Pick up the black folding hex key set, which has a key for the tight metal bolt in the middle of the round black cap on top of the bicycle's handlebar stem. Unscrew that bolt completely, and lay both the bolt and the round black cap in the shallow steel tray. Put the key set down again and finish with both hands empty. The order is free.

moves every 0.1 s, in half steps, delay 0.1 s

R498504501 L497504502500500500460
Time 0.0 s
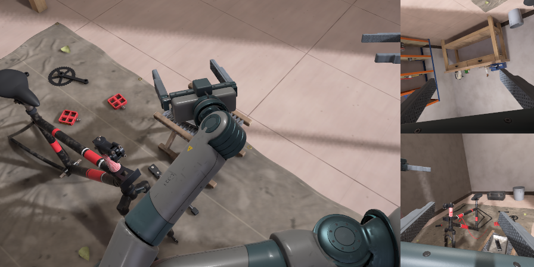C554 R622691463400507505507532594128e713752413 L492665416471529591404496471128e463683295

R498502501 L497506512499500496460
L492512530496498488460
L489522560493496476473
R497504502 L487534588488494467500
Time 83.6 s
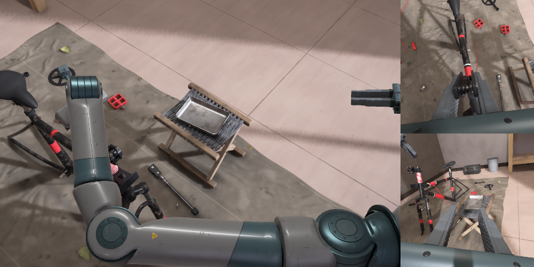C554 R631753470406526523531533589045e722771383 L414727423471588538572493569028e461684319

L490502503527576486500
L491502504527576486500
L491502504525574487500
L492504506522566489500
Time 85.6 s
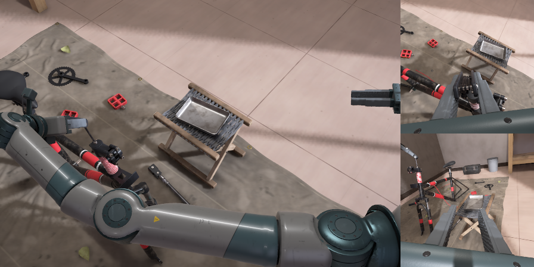C554 R631753470406526524531533589045e722771383 L413729424529572563595471490028e462688333

L500514500
L500514500
hold
hold
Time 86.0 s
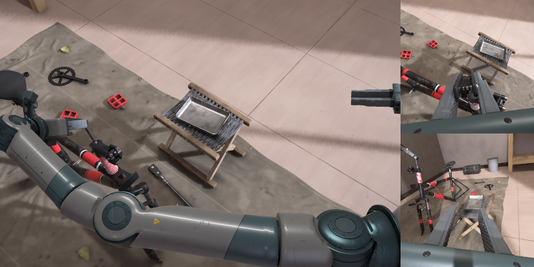C554 R631753470406526524531533589045e722771383 L414730423529571564595471489028e462689331

hold
L498502501
L495492503
L493484505496498501500
L492480506498496501500
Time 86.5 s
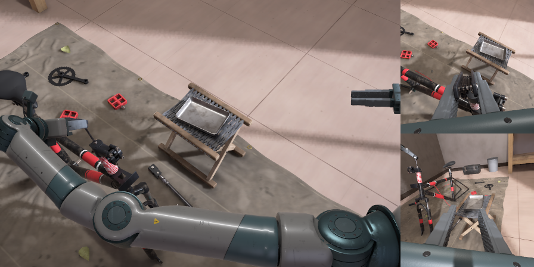C554 R631753470406526524531533589045e722771383 L414730423529572563595471489028e462689332

hold
L496498501500496500500
hold
hold
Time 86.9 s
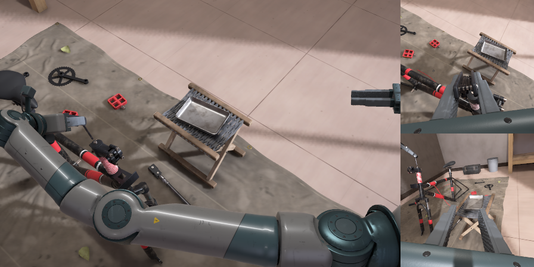C554 R631753470406526524531533589045e722771383 L413727424528572563595471491028e462688332

hold
hold
L498510501500504500500
L500516500502506499500
L502518499
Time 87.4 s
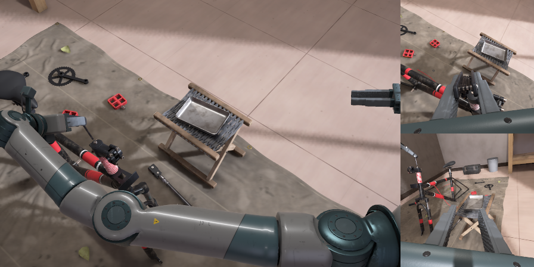C554 R631753470406526524531533589045e722771383 L413727424528572563595471491028e462688332

L503518498
L502516499499502498500
L502514499
L500514500
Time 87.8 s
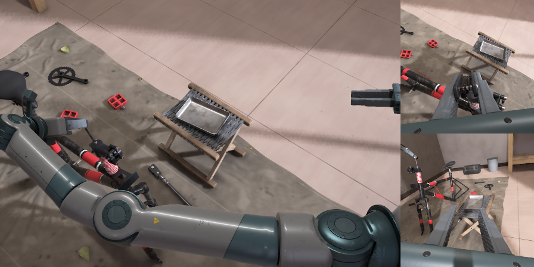C554 R631753470406526524531533589045e722771383 L414729423529572563595470489028e462689332

L500514500
hold
hold
hold
